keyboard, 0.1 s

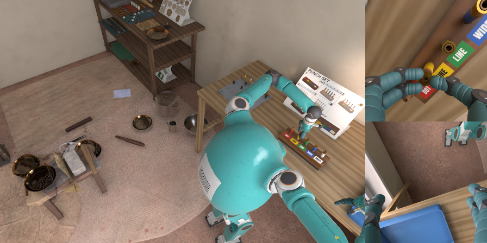R 719 1068 396, 0 100 0, -32 0 95, 126, tips 0 -75 146, 12 74 147, -12 74 147. L 724 1196 958, 10 98 17, -34 19 -92, 8, tips 0 14 130, 12 -12 131, -12 -12 130. Base. Camera 1306, 0 75 66, 100 0 0

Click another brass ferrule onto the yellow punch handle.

L> f3 w1 x8
